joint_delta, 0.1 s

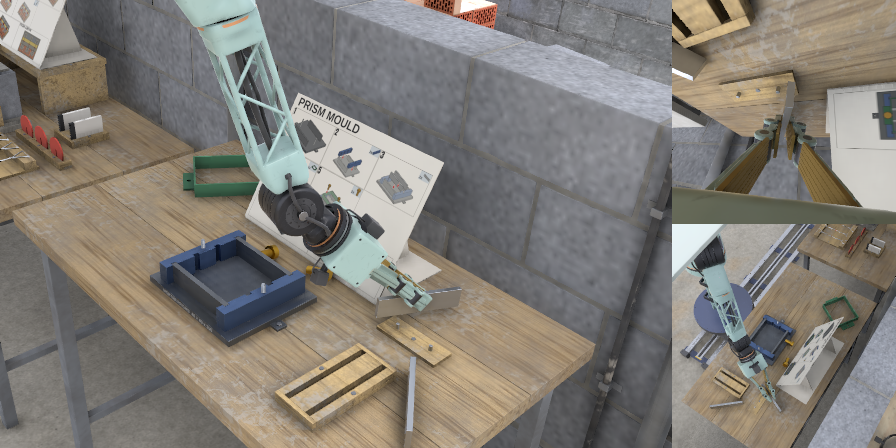R joints 40 67 96 -18 -30 6, 861 -629 60, 64 -34 -69, 45 89 -2, 9. Torso joints 337. Base. Camera -119 -1275 912, 64 56 -52, 68 -73 5

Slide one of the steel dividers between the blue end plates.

R474457568627484494491 B500500500
